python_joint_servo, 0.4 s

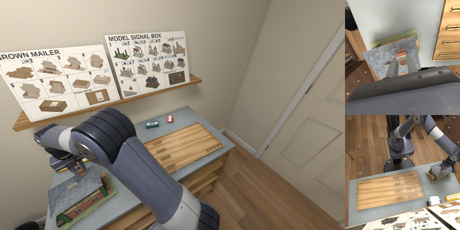R joints -37 44 64 0 72 25, 494 323 197, -1 0 -100, 19 -98 0, 24. Torso joints 516. Base. Camera 16 112 755, 68 -39 -62, -50 -87 0
arm.servo_j([-0.638, 0.766, 1.124, 0.005, 1.255, 0.442])
arm.gripper.move(0.024)
torso.move(0.516)
base.move(0.000, 0.000, 0.000)

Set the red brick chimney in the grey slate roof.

arm.servo_j([-0.638, 0.777, 1.131, 0.005, 1.238, 0.441])
arm.gripper.move(0.017)
